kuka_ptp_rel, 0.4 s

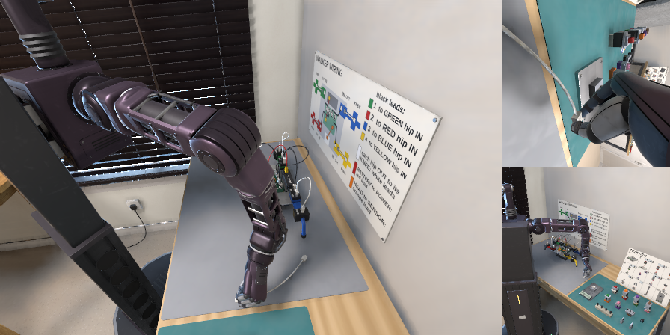R joints 3 92 -79 91 88 -60 114, 16 -493 55, -42 52 -75, -63 -76 -17, 3, tips 14 27 104, 14 48 105, 6 38 53, -9 36 47, -18 35 43. Torso joints 714. Base. Camera -155 -695 646, 64 49 -60, 56 -83 -8

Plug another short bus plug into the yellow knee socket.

PTP_REL {A1 -1.02, A2 -1.54, A3 -0.40, A4 7.41, A5 4.42, A6 -0.23, A7 16.71}
GRIP(0.6)
